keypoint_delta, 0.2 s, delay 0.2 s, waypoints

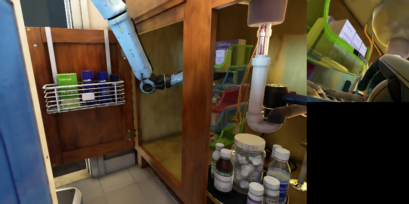R 235 116 767, 86 50 1, 49 -84 -24, 15, tips 21 33 128, 21 79 129, 8 52 88, -12 49 77, -26 47 70. Camera 584, -1 24 97, 100 3 0

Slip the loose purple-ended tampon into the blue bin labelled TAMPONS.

R500489486490511515490520519t500500500i500500501m500500500r500499501l501499501
